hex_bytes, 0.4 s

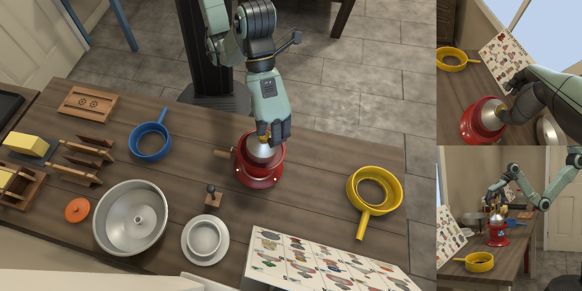R 102 577 352, 0 100 -2, 22 -2 -98, 51, tips 20 22 149, 31 92 150, 8 92 150, -13 48 79. Base. Camera 847, -6 88 46, 100 6 0

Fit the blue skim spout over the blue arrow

43956E84B73B7F97CEAEE8037F38018007C98018007C980180080080C800800800
